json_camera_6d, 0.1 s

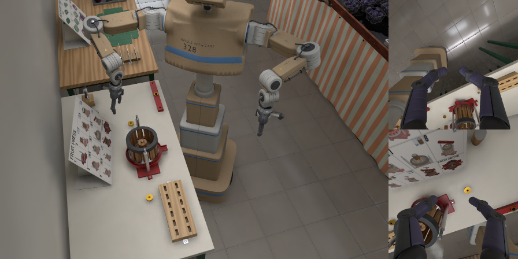R -415 -123 1794, -13 64 76, 17 -74 65, 63, tips 0 -40 146, 0 40 146. L 312 5 1593, -1 64 77, -23 75 -62, 24, tips 0 20 146, 0 -20 147. Base. Camera 1537, 1 -64 -77
{"right": {"position": [-0.415, -0.123, 1.794], "rotation": [-0.976, -0.216, 0.011, 0.171, -0.741, 0.650], "gripper": 0.063, "thumb": [0.000, -0.040, 0.146], "index": [0.000, 0.040, 0.146]}, "left": {"position": [0.312, 0.005, 1.593], "rotation": [0.973, 0.187, -0.139, -0.232, 0.748, -0.622], "gripper": 0.024, "thumb": [0.000, 0.020, 0.146], "index": [0.000, -0.020, 0.147]}, "base": [0.000, 0.000, 0.000]}

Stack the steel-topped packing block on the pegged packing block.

{"right": {"position": [-0.453, -0.156, 1.820], "rotation": [-0.944, -0.303, 0.128, 0.315, -0.721, 0.617], "gripper": 0.064, "thumb": [0.000, -0.040, 0.146], "index": [0.000, 0.040, 0.146]}, "left": {"position": [0.311, 0.005, 1.592], "rotation": [0.973, 0.187, -0.139, -0.232, 0.747, -0.622], "gripper": 0.024, "thumb": [0.000, 0.020, 0.146], "index": [0.000, -0.020, 0.147]}, "base": [0.000, 0.000, 0.000]}
